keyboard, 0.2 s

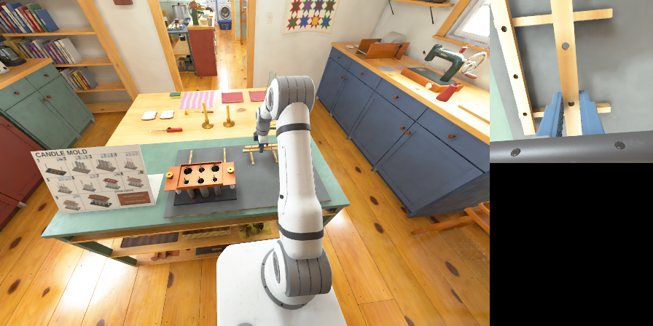R 90 657 676, 0 100 0, 11 0 -99, 17. Base. Head -7 49. Camera 739, 0 75 66, 100 0 0

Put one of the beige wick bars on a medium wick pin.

> a32 r20 s23 x9
